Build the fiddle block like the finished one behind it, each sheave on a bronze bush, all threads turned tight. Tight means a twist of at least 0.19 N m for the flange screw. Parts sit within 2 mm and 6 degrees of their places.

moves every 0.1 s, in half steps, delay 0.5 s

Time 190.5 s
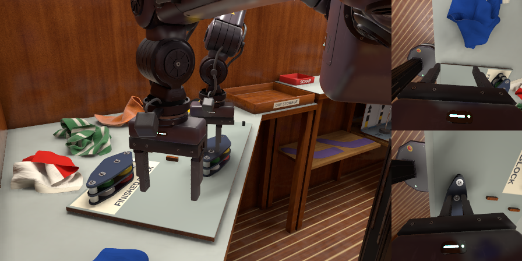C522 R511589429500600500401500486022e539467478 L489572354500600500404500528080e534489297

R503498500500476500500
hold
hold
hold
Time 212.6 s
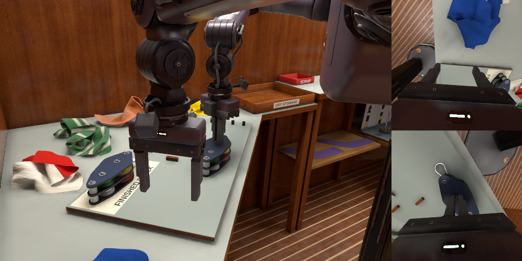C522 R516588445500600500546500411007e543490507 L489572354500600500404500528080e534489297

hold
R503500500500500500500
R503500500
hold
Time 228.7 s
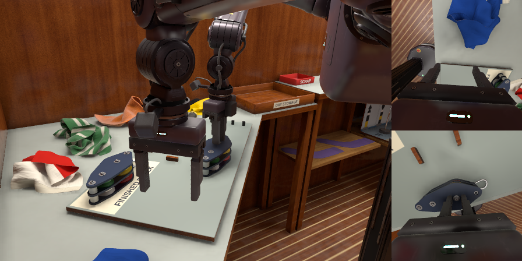C522 R517589445500600500535500594022e542475499 L489572354500600500404500528080e534489297

R503498500500384500500e499502498
R501500502500384500500e497502497
R501500502498384501500e499502498
R501498502498386501500e499500498
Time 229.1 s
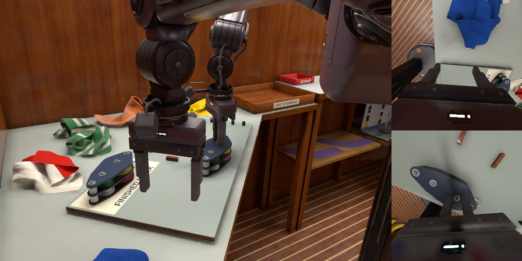C522 R517589445500600500440500580022e542468494 L489572354500600500404500528080e534489297

R504498502500384500500e499502498
R503498500501384502500
R503500500500384500500
R503498500500392500478
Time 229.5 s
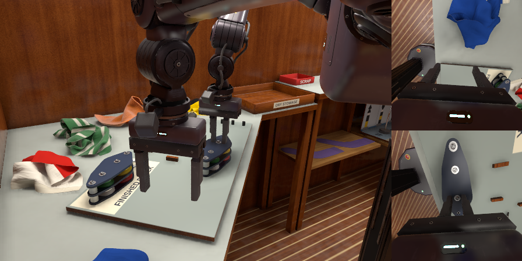C522 R517589445500600500400500504022e542468494 L489572354500600500404500528080e534489297

R503498500500434500500
R503498503500478500500
hold
hold
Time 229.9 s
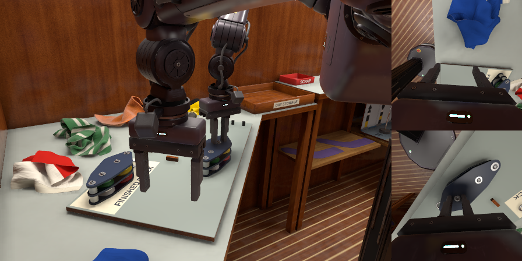C522 R517589445500600500426500433022e543465491 L489572354500600500404500528080e534489297

R503500500
hold
hold
hold
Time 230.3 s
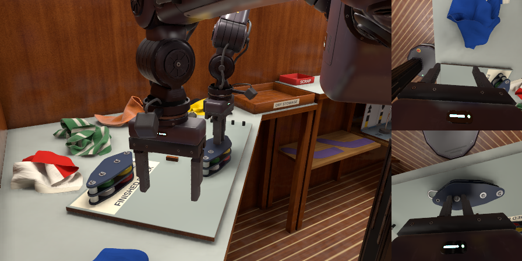C522 R517589445500600500459500409022e543463489 L489572354500600500404500528080e534489297

hold
hold
hold
R503500500500548500500
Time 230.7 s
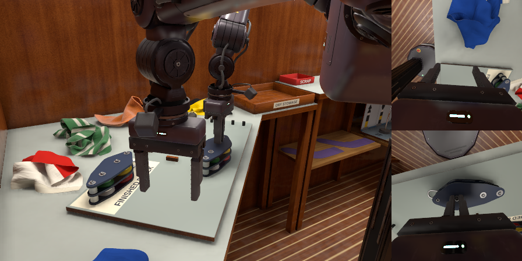C522 R517589445500600500458500409008e543463488 L489572354500600500404500528080e534489297

R503500500500598500500
R503500500500614500500
R504500502500616500500
R504500502498616501500e497530525
R504500502498616501500
R504498502499616498500
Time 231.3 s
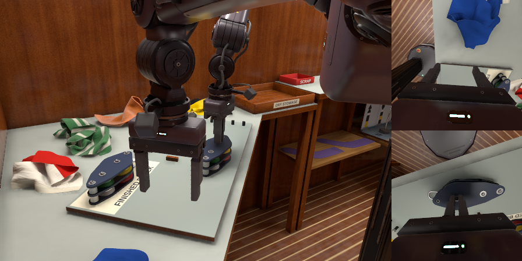C522 R517589445500600500429500430007e543466492 L489572354500600500404500528080e534489297

R504498502499616498500
R501498502500616500500
R503498500500616500500e499528514
R503498500500616500500
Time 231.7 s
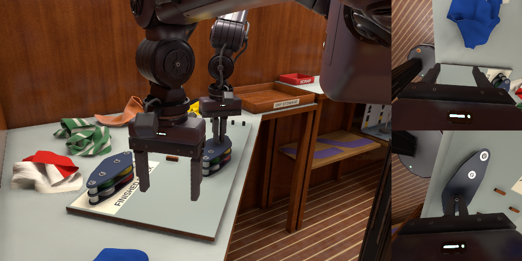C522 R517589445499600500400499500007e542472498 L489572354500600500404500528080e534489297

R503498500500616500500
R503498500500616500500
R503498500498616501500e500528510
R503498500498616501500
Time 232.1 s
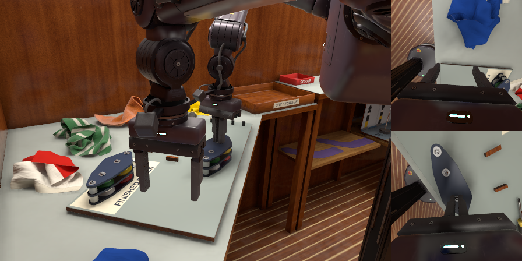C522 R517589445500600500437500578007e542480502 L489572354500600500404500528080e534489297

R503498500500614500500
R502498499499616498500e501526507
R502498499498616501500
R502498499498616501500e500508500
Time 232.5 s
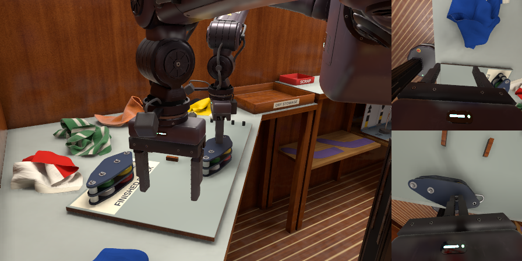C522 R517589445500600500521500598007e542486506 L489572354500600500404500528080e534489297

R503498500500616500500e499500498
R503498500500616500500e499498498
R501498502498616501500e501500502
R500498500498616501500e501504502
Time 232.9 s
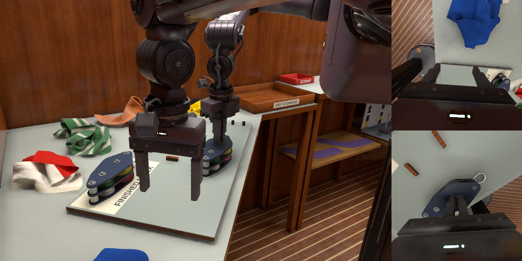C522 R517589445500600500589500546007e543492508 L489572354500600500404500528080e534489297

R500498500500616500500e499496498
R501498502500616500500
R501498502500608500515e501514504
R503498500500566500500
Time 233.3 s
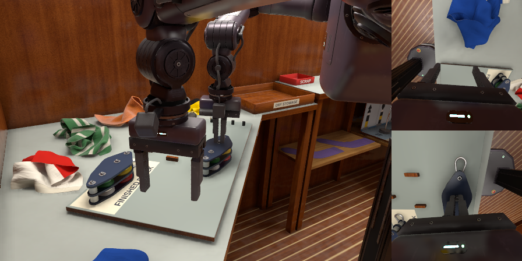C522 R517589445500600500592500460007e543492508 L489572354500600500404500528080e534489297

R501498502500522500500
hold
hold
hold
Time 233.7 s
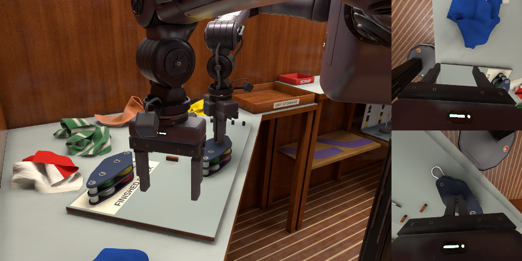C522 R517589445500600500528500404007e543494508 L489572354500600500404500528080e534489297

hold
hold
R504498502498454501500
R504498502498406501500
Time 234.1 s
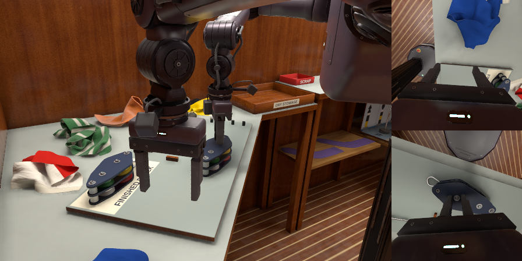C522 R517589445500600500509500400022e543494508 L489572354500600500404500528080e534489297

R503500500501390502500e494472487
R503500500501388502500
R503498500500390500500
R503498500500390500500e497474487
R503500500500388500500
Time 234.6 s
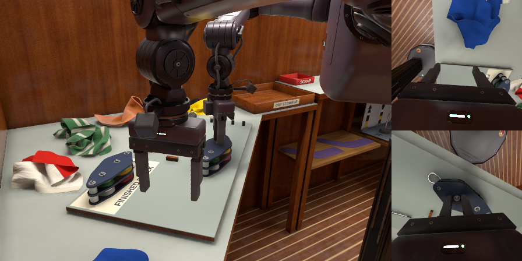C522 R517589445500600500552500415022e543492508 L489572354500600500404500528080e534489297

R501498502500388500500
R501498502500390500500e499470486
R503498500500390500500
R503498500500388500500e498468478
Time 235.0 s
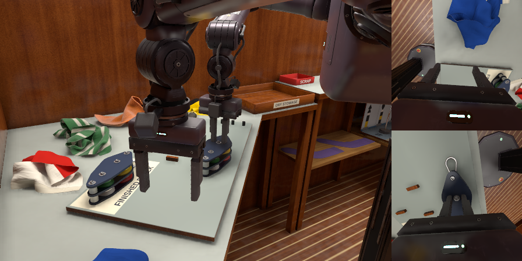C522 R517589445500600500596500472022e542486506 L489572354500600500404500528080e534489297

R504500502500390500500
R503498503498390501500
R501498502498388501500e501470479
R501500502500388500500
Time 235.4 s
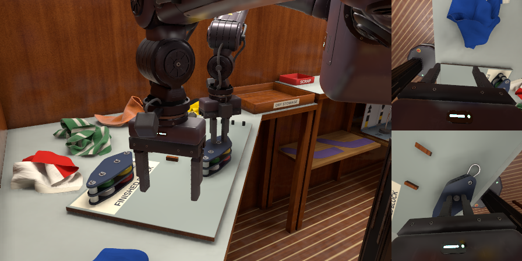C522 R517589445500600500584500554022e542480502 L489572354500600500404500528080e534489297

R503498500500390500500
R503498500500390500500
R504498502500388500500e500488487
R503500503498388501500e500498497
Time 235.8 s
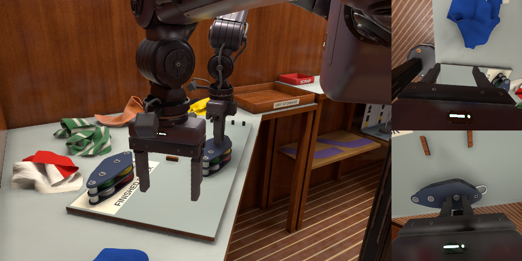C522 R517589445500600500514500599022e542473498 L489572354500600500404500528080e534489297

R501500502498390501500e500500500
R501498502500390500500e498504501
R503498500500388500500e499500496
R503498500500388500500e499502498
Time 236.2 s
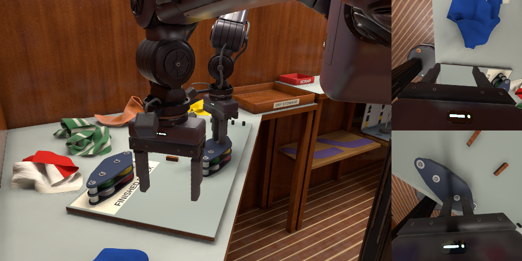C522 R517589445500600500435500576022e542468494 L489572354500600500404500528080e534489297

R501498502500390500500e499502498
R501500502500390500500e497502497
R501500502498396501478
R503500500498436501500
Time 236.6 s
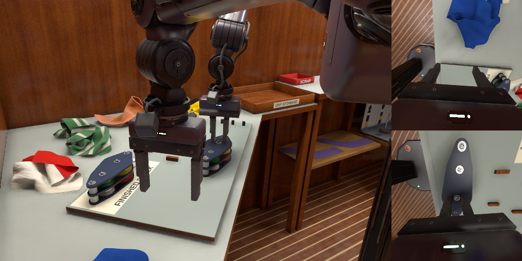C522 R517589445500600500400500501022e542468494 L489572354500600500404500528080e534489297

R503498500500478500500
hold
hold
hold
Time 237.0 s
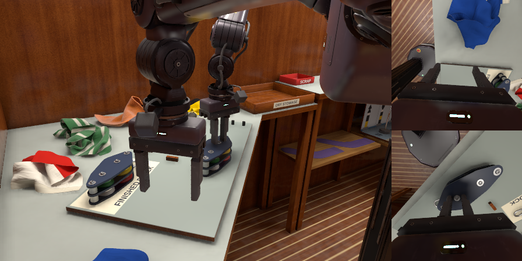C522 R517589445500600500436500423022e542467493 L489572354500600500404500528080e534489297

hold
hold
R503500503500550500500
R503500503500600500500
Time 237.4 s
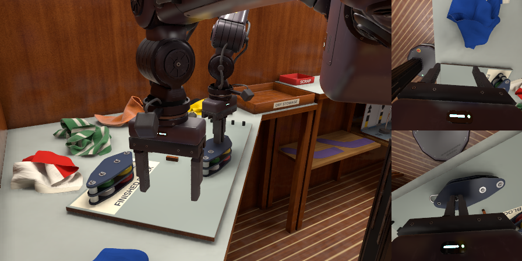C522 R517589444500600500439500421007e543466492 L489572354500600500404500528080e534489297

R503500503500616500500
R504500502500616500500
R504500502500616500500
R503500500500616500500
R503500500500618500500e497530515
R503500500500618500500
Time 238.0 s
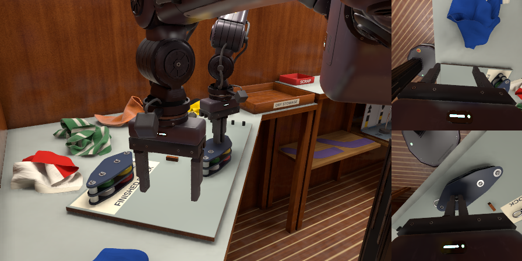C522 R517589444500600500409500458007e542471497 L489572354500600500404500528080e534489297

R503500500500616500500
R503500500500616500500
R503500500500618500500e501528514
R503500500500618500500
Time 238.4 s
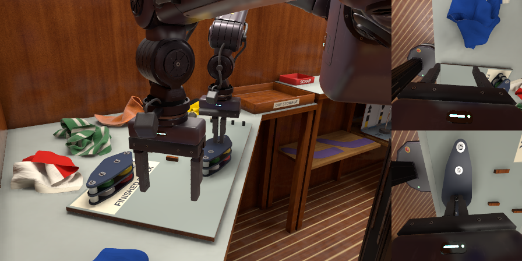C522 R517589445500600500417500555007e542478502 L489572354500600500404500528080e534489297

R504500499500616500500
R504500499500616500500e499524506
R504500499500616500500
R504500499500616500500
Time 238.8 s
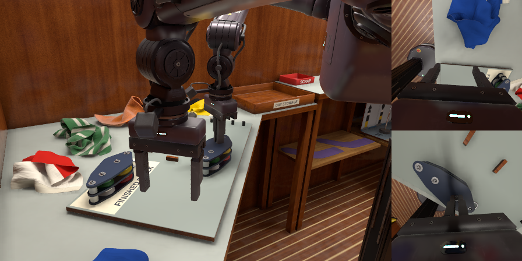C522 R517589445500600500479500598007e542485505 L489572354500600500404500528080e534489297

R503500500498618501500e500508500
R502500499498618501500
R502500499500616500500e497498497
R502500499497618500500e499496496
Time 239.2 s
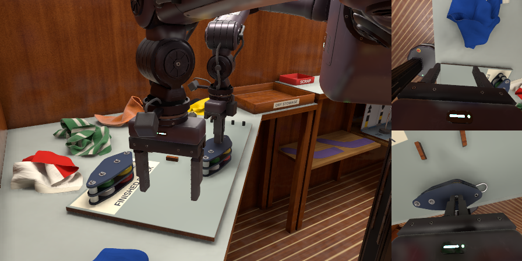C522 R517589445500600500572500570007e542491507 L489572354500600500404500528080e534489297

R502500499498618501500e500498500
R502500499500616500500e497500497
R502500499500616500500
R502500499498608501515e502516506
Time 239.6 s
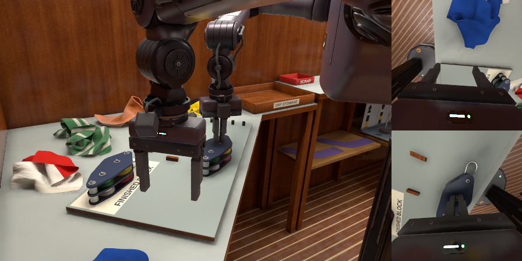C522 R517589445500600500599500487007e543493508 L489572354500600500404500528080e534489297

R502500499498568501500
hold
R501500502500504500500
hold
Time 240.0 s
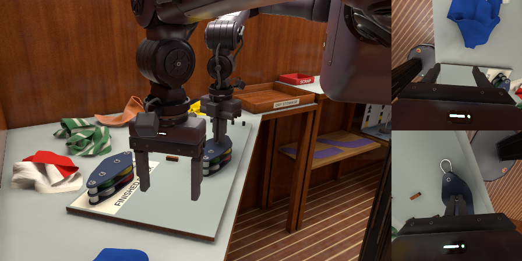C522 R517589445500600501561500421007e542493508 L489572354500600500404500528080e534489297

hold
hold
hold
hold
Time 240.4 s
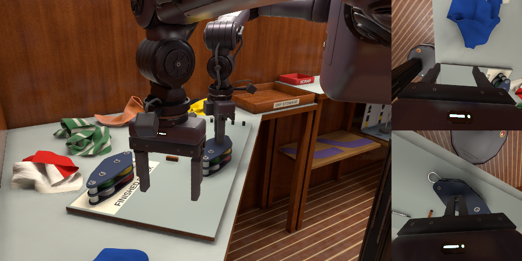C522 R517589445500600500524500403013e543494508 L489572354500600500404500528080e534489297

R502478509498494501500e505476503
R502460524498486501491e514452511
R503468554500464500500e529456533
R502486581500444500500e543472550
R501496597500438500500
R501498600500440500500
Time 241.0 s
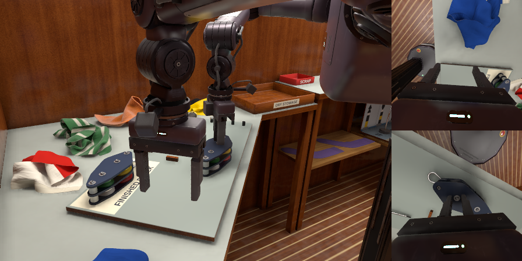C522 R517589445500600500525500403022e543492509 L489572354500600500404500528080e534489297

R501500600500442500500
R501498597501444502500
R501498597501444502500e551488534
R501498600501444502500e548488528
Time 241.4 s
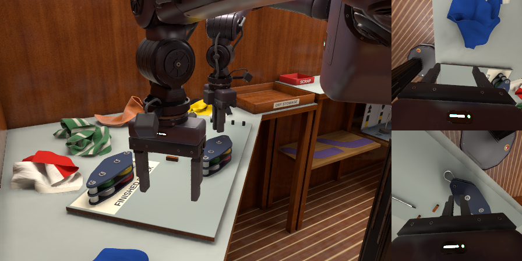C522 R517583458500600500553500415013e553485519 L489572354500600500404500528080e534489297

R499500601500444500500e546494525
R501500600500442500500
R501498600503442500500e542510523
R503500598503444500500
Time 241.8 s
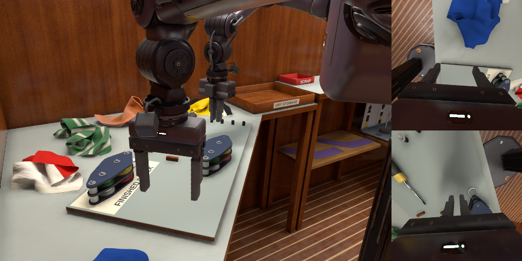C522 R517583480499600499584500446013e566483529 L489572354500600500404500528080e534489297

R502514591500444500500e524522514
R500528580500448500500e513526510
R501542548501464502500e502532506
R501546517501482502500e495534504
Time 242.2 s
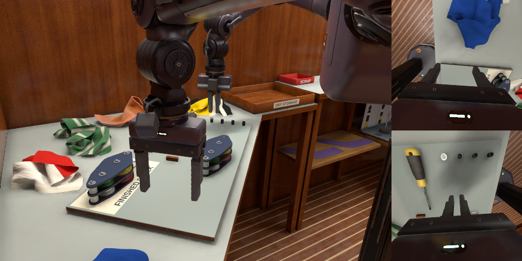C522 R516583502500600499599500487013e577482535 L489572354500600500404500528080e534489297

R501530502
R502508499
hold
hold
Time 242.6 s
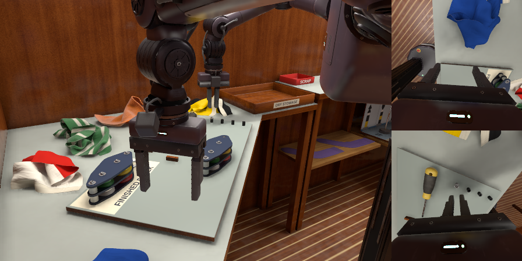C522 R516588521500600499597500526013e581488538 L489572354500600500404500528080e534489297

hold
hold
hold
hold
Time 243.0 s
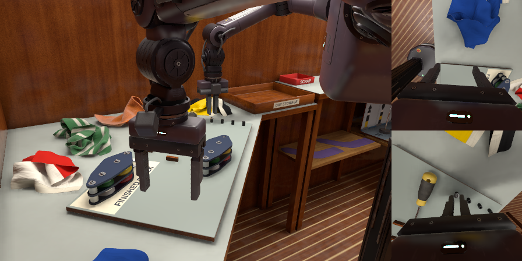C522 R516593522500600500595500530013e581491538 L489572354500600500404500528080e534489297

R500498497
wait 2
R503500500
R503504500
R501512502
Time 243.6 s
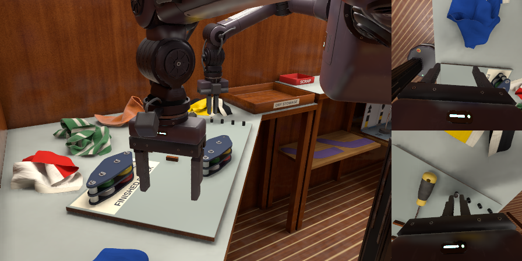C522 R516593522500600500595500530013e581490538 L489572354500600500404500528080e534489297

R500518500
R500518497
R502512499
R503506500
hold
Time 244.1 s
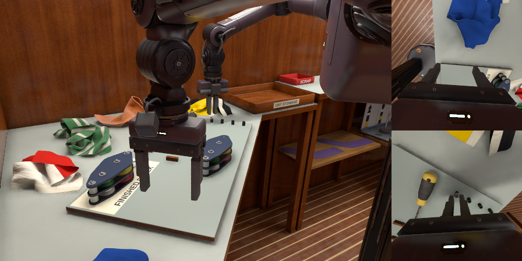C522 R516594522500600500595500530013e580491538 L489572354500600500404500528080e534489297

hold
R502498499500500500487
hold
hold
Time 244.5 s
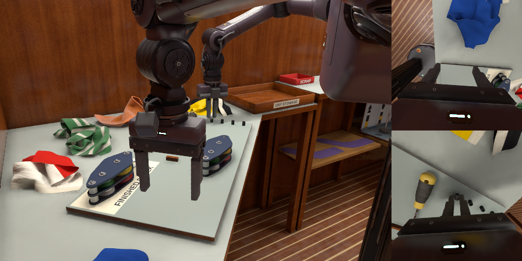C522 R516597522500600500595500530013e579492538 L489572354500600500404500528080e534489297

hold
hold
hold
hold
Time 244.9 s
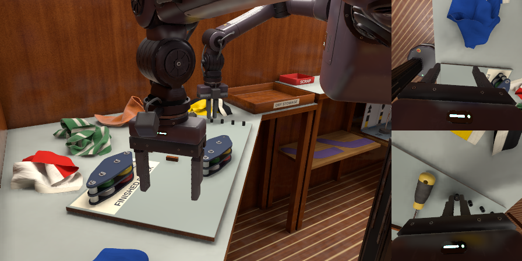C522 R516598522500600500595500530013e579492538 L489572354500600500404500528080e534489297

hold
R503478500
R503456497500498500500
R503438482500492500500
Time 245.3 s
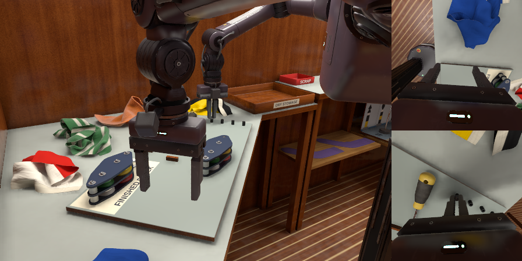C522 R516598522500600500595500530008e579492538 L489572354500600500404500528080e534489297

R505432462500486500500
R508454434500480500500
R511482409500474500500e470482486
R511496399502470499500
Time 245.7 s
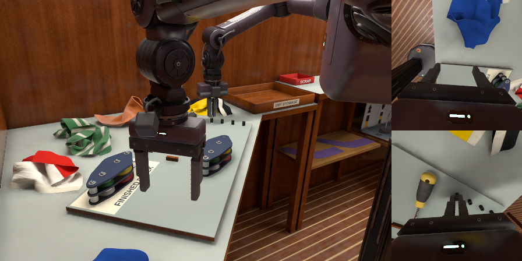C522 R516593522500600500595500531007e581491538 L489572354500600500404500528080e534489297

R511498399500470500500
R513500399499470498500
R513500399499472498500
R511500399498472501500
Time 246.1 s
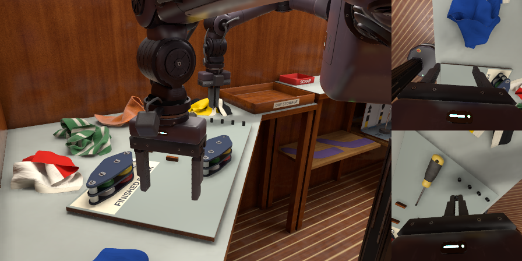C522 R517583508499600500589501545007e579486537 L490572354500600500404500528080e534489297

R512500400498472501500e440494458
R512498400500472500500e437492451
R511500406500472500500e439498447
R509508426500476500500e451504455
